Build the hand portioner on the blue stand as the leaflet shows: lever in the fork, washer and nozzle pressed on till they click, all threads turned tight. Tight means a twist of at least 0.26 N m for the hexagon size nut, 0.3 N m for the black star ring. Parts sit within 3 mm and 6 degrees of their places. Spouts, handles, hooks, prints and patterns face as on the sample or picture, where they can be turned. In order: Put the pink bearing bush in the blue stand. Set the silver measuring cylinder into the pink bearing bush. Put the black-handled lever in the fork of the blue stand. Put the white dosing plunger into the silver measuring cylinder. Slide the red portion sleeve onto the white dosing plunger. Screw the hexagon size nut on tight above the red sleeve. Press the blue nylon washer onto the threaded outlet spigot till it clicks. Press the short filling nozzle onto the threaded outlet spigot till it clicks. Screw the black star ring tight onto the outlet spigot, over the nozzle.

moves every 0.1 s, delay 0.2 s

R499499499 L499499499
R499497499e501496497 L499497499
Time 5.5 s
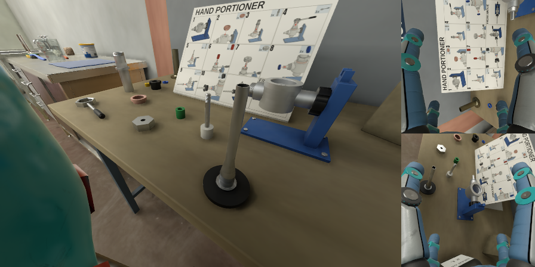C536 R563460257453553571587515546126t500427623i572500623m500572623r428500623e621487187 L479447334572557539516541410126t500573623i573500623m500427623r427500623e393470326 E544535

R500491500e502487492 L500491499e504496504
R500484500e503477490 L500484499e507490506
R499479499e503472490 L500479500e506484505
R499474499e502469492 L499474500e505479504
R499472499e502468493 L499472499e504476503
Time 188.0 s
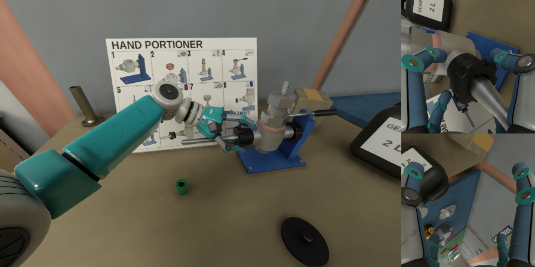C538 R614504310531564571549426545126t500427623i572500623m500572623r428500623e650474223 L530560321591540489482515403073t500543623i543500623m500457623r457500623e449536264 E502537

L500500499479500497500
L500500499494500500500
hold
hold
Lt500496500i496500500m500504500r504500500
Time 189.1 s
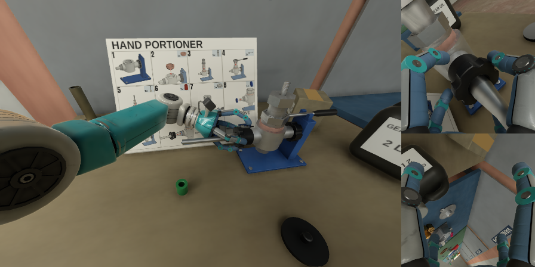C538 R614504310531564571549426545126t500427623i572500623m500572623r428500623e650474223 L530560322594525475482473406065t500540623i538500623m500462623r461500623e452529270 E502537

L499499500501500500500i495500500m500506500r499500500
Li495500500m500506500
L500499499503500500500i495500500m500506500
L500498498516500502500i495500500m500506500
L500497497530500505500i500500501m500506500
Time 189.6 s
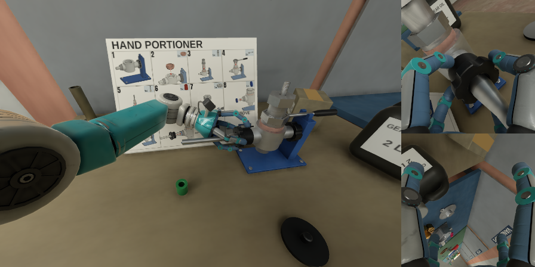C538 R614504310531564571549426545126t500427623i572500623m500572623r428500623e649474223 L530560322594525475482473405059t500541623i531500623m500469623r461500623e452529270 E502537

L500497495542500508500i501500500m500506500
L501497494550500509500t500497499i495500498m500504498r505500499
L501497494554500509500t500491499i485500495m500512495r513500497
L501499493554501509500t500485497i478500492m500520491r521500494
L501500493554501509500t500484497i476500491m500522490r521500494
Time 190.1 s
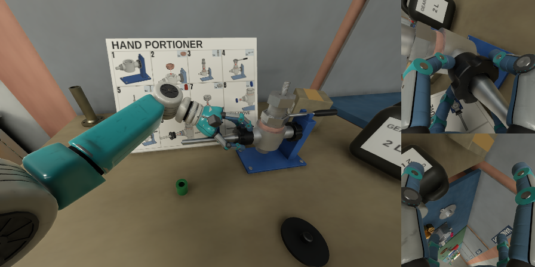C538 R614504310531564571549426545126t500427623i572500623m500572623r428500623e650474223 L530559321590544497482531407054t500542623i530500623m500474624r462500623e447539259 E502537

L501501493554501509500m500522490
L501503494554500509500
L501504495553500509500t500485496i478500491
L500504496547500509500
L500504497538500507500
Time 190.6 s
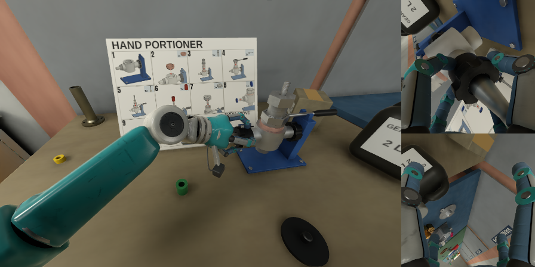C538 R614504310531564571549426545126t500427623i572500623m500572623r428500623e650474223 L531559320583537542471593476051t500539623i528500623m500476623r465500623e439549243 E502537

L500503498523500505500
L500502499509500503500
hold
hold
L499501500500500501500t500492499i489500497m500511496r511500498
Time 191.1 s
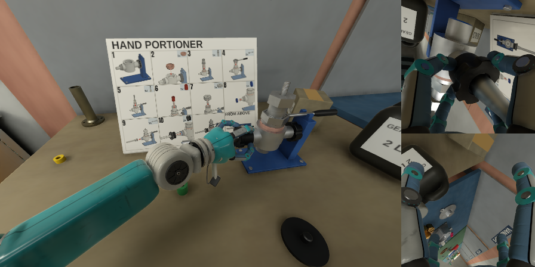C538 R614504310531564571549426545126t500427623i572500623m500572623r428500623e650474223 L531560319580516557463589528051t500539623i528500623m500475623r465500623e433550240 E502537

Lt500501500i499500500m500501500r501500500
L500501500500500502500t500502500i501500500m500499500r499500500
Lt500503500i503500500m500498500r497500500
L500501500500500501500t500503500i504500500m500497500r496500500
Lt500504500i509500500m500491500r496500500
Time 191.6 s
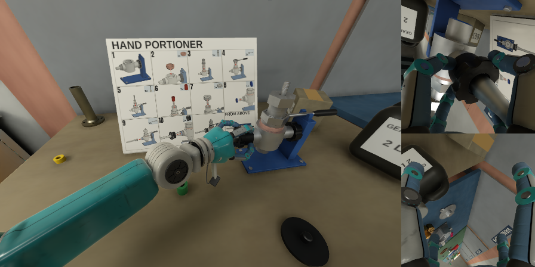C538 R614504310531564571549426545126t500427623i572500623m500572623r428500623e650474223 L531560319581517557463589526055t500542623i529500623m500474624r463500623e433550240 E502537

Lt500502500i512500500m500484499
Lt500499500i509500500m500483499
Lt500496500i505500500m500491499
Lm500498500
L500498499
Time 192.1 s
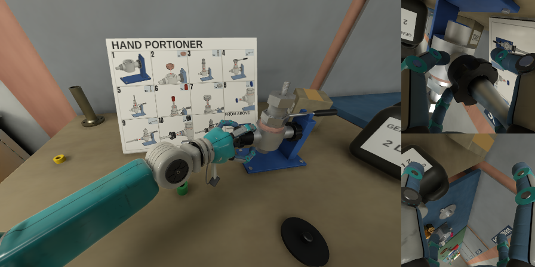C538 R614504310531564571549426545126t500427623i572500623m500572623r428500623e650474223 L531560319580518557462589526071t500545623i540500623m500461623r459500623e433550240 E502537

hold
L500498499m500501500
hold
hold
L494499499
L489498497
